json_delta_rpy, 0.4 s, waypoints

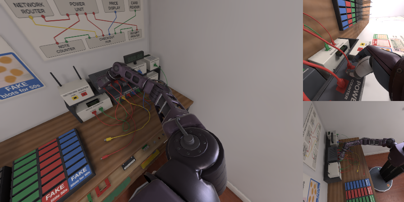R 671 -293 222, 68 -15 -72, 16 99 -5, 15, tips 13 21 104, 12 59 105, 5 37 55, -8 35 48, -19 35 45. Base. Head -52 45. Camera 102 -67 623, 43 -56 -71, -79 -61 0

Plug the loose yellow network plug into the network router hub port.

{"arm": {"position": {"x": -33.0, "y": -3.5, "z": 23.7}, "rotation": {"roll": 14.5, "pitch": 5.9, "yaw": -7.4}, "grip": 0.19, "thumb": {"thumb_x": 0.0, "thumb_y": -1.9, "thumb_z": 0.0}, "index": {"index_x": 0.0, "index_y": -1.0, "index_z": 0.0}, "middle": {"middle_x": 0.0, "middle_y": -1.2, "middle_z": 7.2}, "ring": {"ring_x": 0.1, "ring_y": -1.7, "ring_z": 7.4}, "little": {"little_x": 0.6, "little_y": -1.6, "little_z": 4.7}}, "base": {"forward": -0.2, "left": 0.1, "turn_left": 0.0}, "head": {"pan": 0.1, "tilt": 0.0}}
